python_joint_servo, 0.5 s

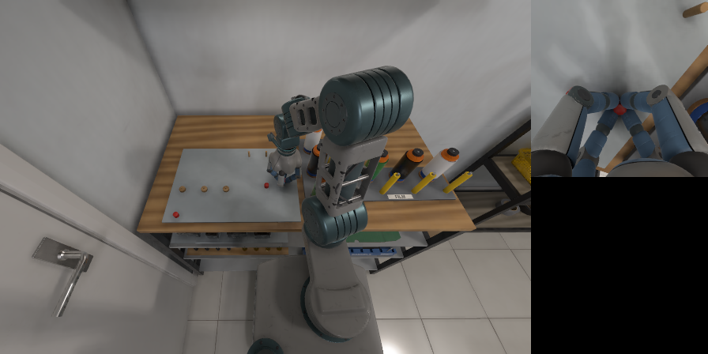R joints -6 -17 3 138 0 39 125, 464 114 34, 0 0 -100, -23 -97 0, 12, tips 0 -14 157, 15 0 156, 0 17 157, -16 0 157. Torso joints 545. Base. Head 2 55. Camera 12 166 686, 57 2 -82, 3 -100 0
arm.servo_j([-0.099, -0.291, 0.059, 2.406, 0.001, 0.681, 2.189])
arm.gripper.move(0.012)
arm.move_thumb(0.000, -0.014, 0.157)
arm.move_index(0.015, 0.000, 0.156)
arm.move_middle(0.000, 0.017, 0.157)
arm.move_ring(-0.016, 0.000, 0.157)
torso.move(0.545)
base.move(0.000, 0.000, 0.000)
head.move(0.033, 0.960)

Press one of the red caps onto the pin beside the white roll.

arm.servo_j([0.004, -0.315, -0.198, 2.308, 0.002, 1.032, 2.109])
arm.gripper.move(0.000)
arm.move_thumb(0.000, 0.003, 0.147)
arm.move_index(-0.009, 0.000, 0.141)
arm.move_middle(0.000, -0.010, 0.140)
arm.move_ring(0.011, 0.000, 0.140)
